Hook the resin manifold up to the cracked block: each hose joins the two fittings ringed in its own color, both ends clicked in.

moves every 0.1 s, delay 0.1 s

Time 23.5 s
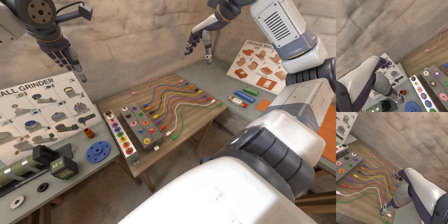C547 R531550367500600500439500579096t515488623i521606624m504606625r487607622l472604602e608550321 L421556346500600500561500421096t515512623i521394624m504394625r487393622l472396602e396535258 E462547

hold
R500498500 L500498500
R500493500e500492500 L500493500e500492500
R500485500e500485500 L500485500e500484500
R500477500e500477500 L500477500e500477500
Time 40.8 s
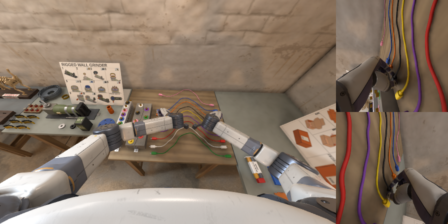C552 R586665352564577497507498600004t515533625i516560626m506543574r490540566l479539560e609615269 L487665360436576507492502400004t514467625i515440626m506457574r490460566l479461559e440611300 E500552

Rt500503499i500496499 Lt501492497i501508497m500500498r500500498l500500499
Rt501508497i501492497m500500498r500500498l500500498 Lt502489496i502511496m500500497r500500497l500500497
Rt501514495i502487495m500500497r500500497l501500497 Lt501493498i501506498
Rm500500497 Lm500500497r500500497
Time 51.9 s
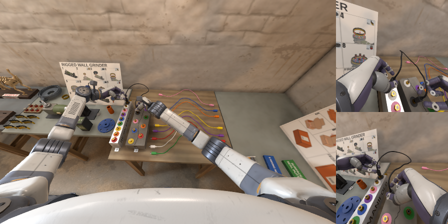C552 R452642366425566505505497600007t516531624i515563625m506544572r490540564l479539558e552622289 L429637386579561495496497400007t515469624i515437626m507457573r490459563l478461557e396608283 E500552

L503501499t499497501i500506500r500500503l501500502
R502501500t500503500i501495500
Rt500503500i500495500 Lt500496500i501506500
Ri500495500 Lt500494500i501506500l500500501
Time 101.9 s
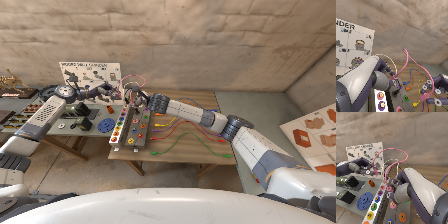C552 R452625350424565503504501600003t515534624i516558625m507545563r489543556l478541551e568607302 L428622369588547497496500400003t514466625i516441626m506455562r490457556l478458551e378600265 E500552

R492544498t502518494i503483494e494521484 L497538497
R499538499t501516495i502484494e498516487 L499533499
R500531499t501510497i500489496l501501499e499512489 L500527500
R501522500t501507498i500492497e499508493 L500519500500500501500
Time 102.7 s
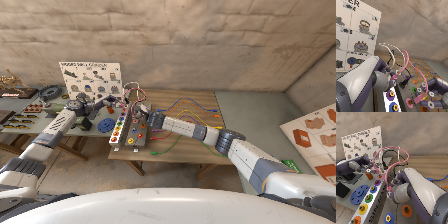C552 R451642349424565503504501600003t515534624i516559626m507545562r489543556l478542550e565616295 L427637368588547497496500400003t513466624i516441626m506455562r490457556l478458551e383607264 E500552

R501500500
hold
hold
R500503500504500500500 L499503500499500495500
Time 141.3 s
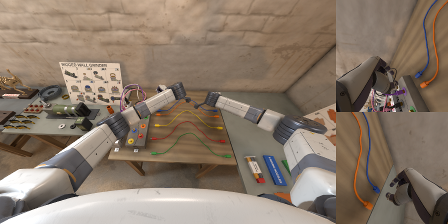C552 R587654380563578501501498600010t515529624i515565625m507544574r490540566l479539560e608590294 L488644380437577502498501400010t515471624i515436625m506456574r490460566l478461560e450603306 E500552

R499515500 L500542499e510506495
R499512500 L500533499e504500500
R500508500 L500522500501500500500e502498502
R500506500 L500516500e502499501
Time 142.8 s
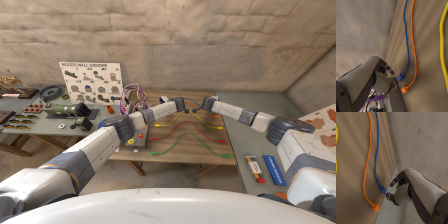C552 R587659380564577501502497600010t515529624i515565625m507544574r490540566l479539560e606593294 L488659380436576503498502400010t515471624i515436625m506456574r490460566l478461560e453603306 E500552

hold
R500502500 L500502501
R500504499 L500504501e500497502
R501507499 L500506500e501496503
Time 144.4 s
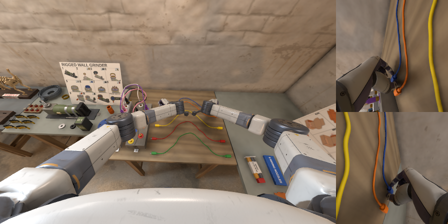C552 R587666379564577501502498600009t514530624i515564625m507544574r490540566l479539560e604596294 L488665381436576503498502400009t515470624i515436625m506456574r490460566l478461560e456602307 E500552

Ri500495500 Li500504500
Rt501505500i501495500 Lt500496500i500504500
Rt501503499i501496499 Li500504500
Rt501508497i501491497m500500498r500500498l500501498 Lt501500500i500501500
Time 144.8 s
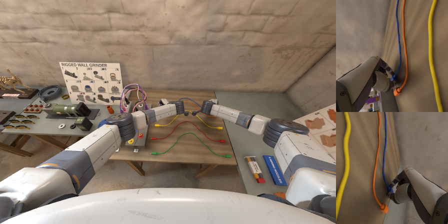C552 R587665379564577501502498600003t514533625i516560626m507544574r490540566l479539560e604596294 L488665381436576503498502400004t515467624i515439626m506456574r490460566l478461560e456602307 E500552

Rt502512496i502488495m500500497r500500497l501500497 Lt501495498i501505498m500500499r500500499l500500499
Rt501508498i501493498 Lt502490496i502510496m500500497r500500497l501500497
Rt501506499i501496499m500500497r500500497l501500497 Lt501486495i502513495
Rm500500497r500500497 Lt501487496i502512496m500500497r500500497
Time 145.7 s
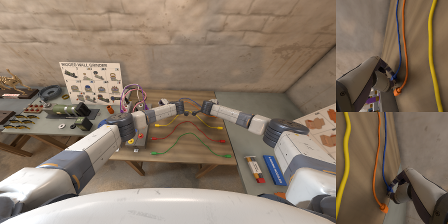C552 R587665379564577501502497600003t515534624i516560626m507544567r491541559l479540554e604596294 L488665381436576503498502400002t515465624i516441625m507456568r490460559l479461554e456602307 E500552

R500484500500499501500i501493497m500500497r499501498l500501498 L500484501496500498500t502484495i502516494m500500497r500499498l500499498
R501470500500500505500t501509497i501491497 L500470501494500495500m500500497
R502456500500500509500m500501498r500501498 L499457501493500492500i503516494m500500497r499499498l500499499
R500447499500500513500e525474492 L496447500493499487500t502484494m500499498r499499499l500499499
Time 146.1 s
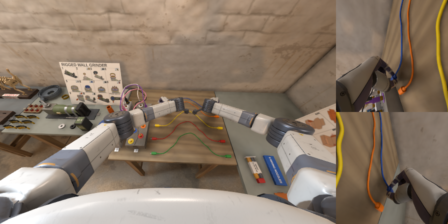C552 R587658379561579501502498600003t515534624i516559625m507544564r490542557l478541552e609591292 L488658380439579498498496400002t515465624i516441625m507456565r491459558l479460552e450598309 E500552

R496442498500500517500e525472491 L494442500493499483500
R489441496500500519500e522474491 L491441499493498481500
R482443493500500519500t502510497i502489497r500501499l500501499e517479492 L488444497493498481500r500499499l500499499
R475446490500500518500t502512496i502487496e511483496 L484447495493497482500
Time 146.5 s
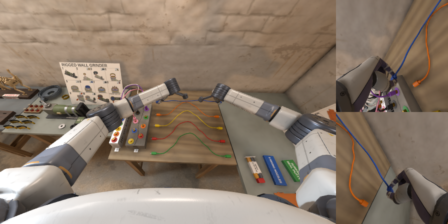C552 R583633378539592502502497600003t515534624i516559625m507545563r490542557l478542551e618581289 L486633380462592488498486401002t515465624i516441625m507455563r490458557l478459552e436591312 E500552

R469449488500501517500t502514496i503486495e507485499 L482449493494497483500
R463455486500501516500t502516495i503484494 L480455492496497485500
R459460486500500516500t502518494i503482493 L478460491498497485500e468492495
R454467484499500515500 L476467490499497486500
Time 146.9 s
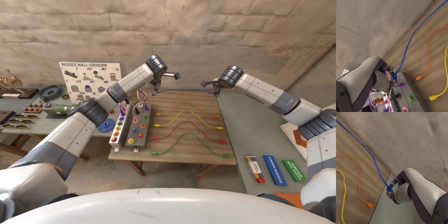C552 R570616373519598502503497600002t515534624i517559625m507545563r490543556l478542551e620576289 L480616377481597482498481402002t515465623i516441625m507455563r490458556l478458551e424587312 E500552

R451474483499500515500 L475474489500498486500
R448482481500500515500t502516495i502485494m500500499 L474482488500498486500
R446488480500500515500t502514495i501486495 L472488487501498485500
R446494480500500514500t502508498i501492498 L472494487502498485500
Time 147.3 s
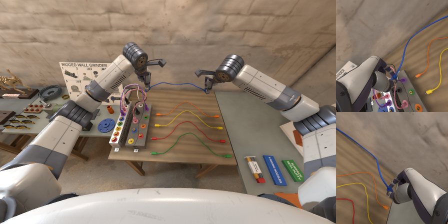C552 R547606365496600502504498600002t515535624i516559625m507545563r490543556l478542551e615578293 L470606372503598482497483402002t515465623i516441625m507455563r490458556l478458551e410589306 E500552

R444498480500500515500e482511512 L472498487503497485500
R443500480500500515500e483512511 L471500487503497485500
R444501480500500515500t501508498i501491497 L472501486504498485500
R445501480500500515500 L472501486504499485500
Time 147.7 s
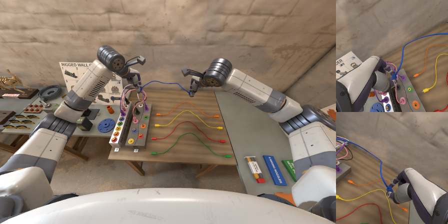C552 R524606357476597502504498600003t515534624i516560626m507545562r490543556l478542551e608583298 L459606367524596488497488401002t515465623i516441625m507455563r490458556l478458551e397595294 E500552

R445501480500500516500 L472501486504499485500
R445501480500500516500 L472501487503499485500
R444501480500500515500 L472501487503499485500
R444501480500500515500e468520508 L472502487503500485500
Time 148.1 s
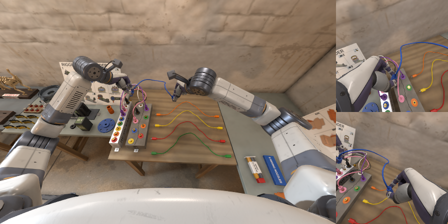C552 R504606350458591503504499600003t515534624i516559626m507545562r490543556l478542551e597592301 L450606362541591492497493400002t515465623i516441625m507455563r490458556l478458551e386599279 E500552

R444502480500500515500e467520506 L472502486504500485500
R445504480500500516500e466523501 L472504487503500485500
R444508479500500516500e464528497 L472507487503500484500
R448515481500500516500e466531491 L473513488502500484500e488505461
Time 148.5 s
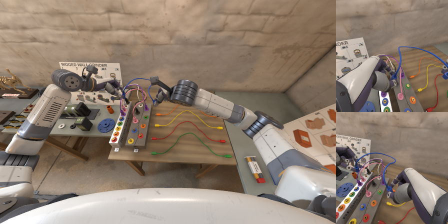C552 R478607342438579503505500600003t515534625i516559626m507545562r490543556l478542551e583601303 L438607356561579496496499400002t515465623i516441625m507455563r490458556l478458551e378601263 E500552

R449524481500500516500e468535485 L474521488501500484500
R453532483501500513500t500510497i501491497m500500501e471535480 L477528489500500487500
R458540485501500510500t501512496i502489496e473533478 L480535490500500490500
R468545488500500506500t501514495i502487495e479528478 L485539493500500494500
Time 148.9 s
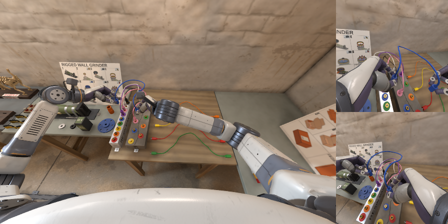C552 R458618335425566503504500600003t515534624i516559625m507545563r490543556l478542551e571614296 L429616352575566497496501400002t515465623i516441625m507455563r490458556l478458551e377605250 E500552

R479548492500501503500t501515495i502485495e487523479 L491541495
R490545496t501517495i503483494e495517482 L496538498
R497538499t501511497i502488496m500500499 L499532499
R501528500t501508498i502491497 L501525500t503484495r500499500
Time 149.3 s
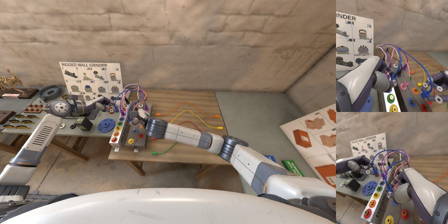C552 R452634333423564504505501600002t515535624i516559626m507545563r490543556l478542551e568622289 L427630351577564497496501400002t515465623i516441625m507455563r490458556l478458551e381611247 E500552

R501521500 L501518500
R500513500i501491497 L500512500
R500507501m500500501 L499506500
R500503500 L500503500
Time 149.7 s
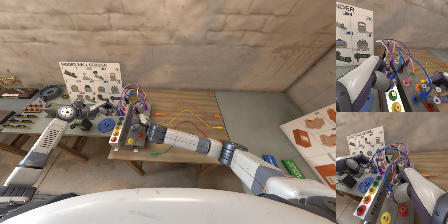C552 R452642333423564504505500600003t515534624i516559626m507545562r490543556l478542551e568624286 L427637351576564497496501400002t516465624i516441625m507455563r490457556l478458551e382613246 E500552

hold
hold
hold
R500503500502499501500t501509497i502490497 L500503500500500499500t503482493i503518493
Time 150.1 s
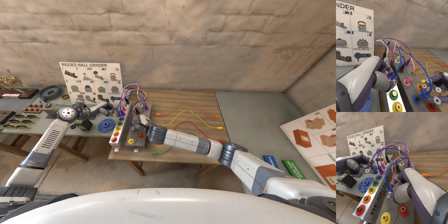C552 R452642333423564504505501600003t515534624i516559626m507545563r490543556l478542551e568624286 L427637351576565497496501400002t516465624i516441625m507455563r490457556l478458551e382613246 E500552

R500506500504499502500 L500506500499500497500i503519493
R500508500t500510497 L500507500t503481493
R499505500 L500505500i502519492
R499504500 L500504500
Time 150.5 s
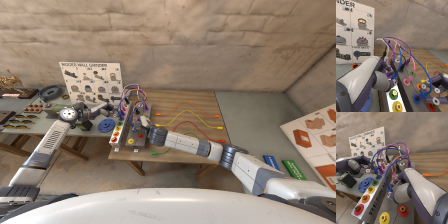C552 R452644333422563505504497600003t515534624i516559626m507545563r490543556l478542551e568625284 L427639351578562497496500400002t516465624i518441625m507455563r490457556l478458551e384615246 E500552

R500505500 L500505500
R500505500 L500505500
R501504500
Rt501512497i502487496 L500503500
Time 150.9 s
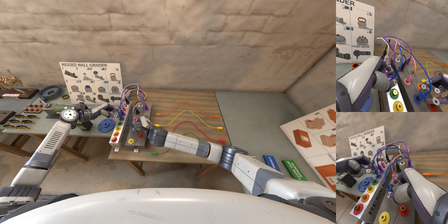C552 R452645333422563505504497600003t515534624i516559626m507545563r490543556l478542551e568626283 L427640351578562497496500400002t517465624i518441625m507455563r490457556l478458551e384615247 E500552

Rt501514496i502485495
Rt501516495i502483494
Rt500518493i502481492 L500502500
Rt501520492i503480491
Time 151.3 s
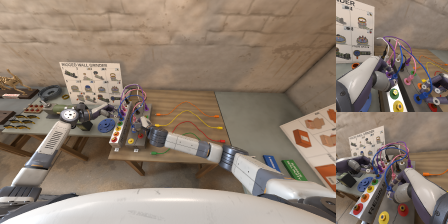C552 R452645333422562505504497600002t515535624i516559625m507545563r490543556l478542551e568626283 L427640351578562497496500400002t517465624i518441625m507455563r490457556l478458551e384615247 E500552

R500504500500499499500t502526489i505474488 L500503499500499500500t502477490i502524489
R500506500500497499500t502527488i505473487 L499506499500497500500t502475489i503525488
R501508501500494500500e507492509 L499508498500494500500
R500510502500491500500e510488513 L500509498499491500500
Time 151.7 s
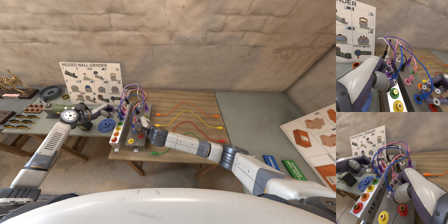C552 R452646333422562502499496600001t516535624i517559625m507545563r490543556l478542551e569625285 L426641351578562502502501400001t517464623i516441625m507455563r490457556l478458551e384616245 E500552

R500511503499491499500e509489513 L501509498499491500500
R500510502499494498500 L500510498
R500510500499500498500 L500510499499501501500
R499510499499507499500 L500510501498508501500
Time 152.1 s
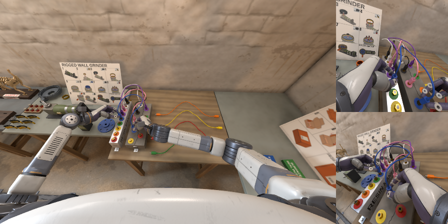C551 R452647333422562498494496600001t517536624i517559625m507545563r490543556l478542551e571622288 L426641351578562506506502400001t518464623i516440625m507455563r490457556l478458551e384616242 E500552

R499509498499510499500 L501509501498510500500
R499508499499509499500 L501508500498509500500t500477490
R499508500499506498500 L501508499499506500500
hold
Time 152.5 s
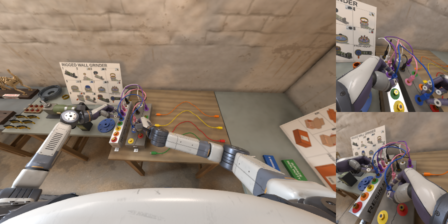C552 R452647333422562506504496600001t517536624i517559625m507545563r490543556l478542551e568626283 L426641351578562498496502400001t519464623i516441625m507455563r490457556l478458551e384616247 E500552

hold
Lt498477490
hold
R500508500499500499500 L501507498
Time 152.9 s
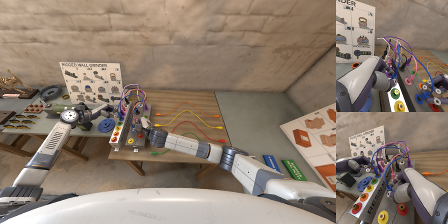C551 R452647333422562506504496600001t517536624i517559625m507545563r490543556l478542551e568626283 L426641352579562498496502400001t518464623i516440625m507455563r490457556l478458551e384616247 E500552

R500506500 L501505499
R500503501t499520492i502479491 L501503499t499482493i504520492
R499502501t500507498i501492498 L501502499t500494498i501507498
R499502500t501499500i501501500 L500501499t501501500i500499500
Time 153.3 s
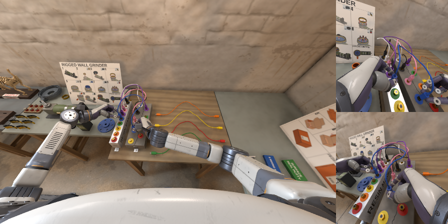C552 R452646333422562505504497600002t516535624i516560626m507545563r490543556l478542551e568626283 L426641351578562497496501400002t517465624i517440625m507455563r490457556l478458551e384616246 E500552

R499501499t501497500i501503500 Lt501502500i499498500
Ri500503500 L500500500i499499500
R499497500 L501498500
R499494500 L501494500
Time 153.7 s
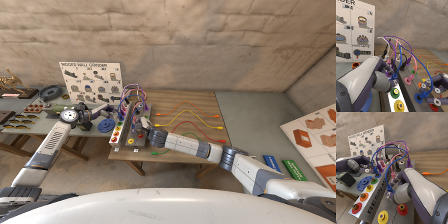C552 R452646332422563505504497600007t517532624i517563626m507545563r490543556l478542551e569626282 L427641350578562497496500400005t518467624i516438625m507455563r490457556l478458551e384615246 E500552

R500490501 L501491501
R500489501 L500489501i500501499
R500491501e500495506 L500491501
R499495500t499499500m500499504r500499502l500500502 L500495500t499501500m500500502r500501502l500501501
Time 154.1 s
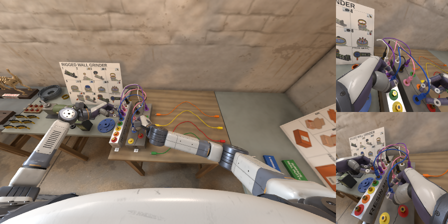C552 R452642333422563505504497600007t517532624i517563626m507545563r490543556l478542551e568625284 L427637351578562497496500400005t518467624i516439624m507455563r490457556l478458551e383614246 E500552

Ri499500500m500498507r500498506l501498505 Lt498502501i500499501m500502506r500502506l501502505
Rm499498508r500499505l501497505 L500500500t497502501m500501504r500501504l500502504
Rt499499501m499498504r500499503l500499504 Lt498502501i500499501m499501507r500503504l501502504
Rm500499503r500498503l500500502 Lr500502504l501502503
